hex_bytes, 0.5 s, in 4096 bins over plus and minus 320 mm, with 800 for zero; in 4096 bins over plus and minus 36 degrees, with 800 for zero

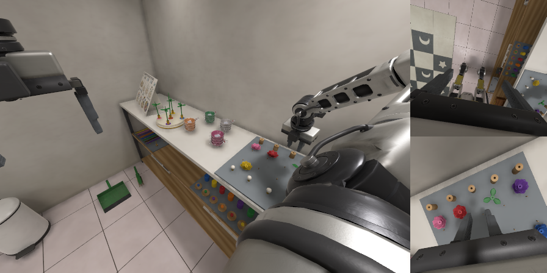R 385 371 458, 28 94 20, 57 0 -82, 30. L -247 131 179, 0 100 0, 71 0 71, 110. Base. Head -45 35. Camera 501, 0 57 82, 100 0 0

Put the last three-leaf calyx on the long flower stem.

88692B98B74A7F9A0BBA4800800800800800800000800800800800800
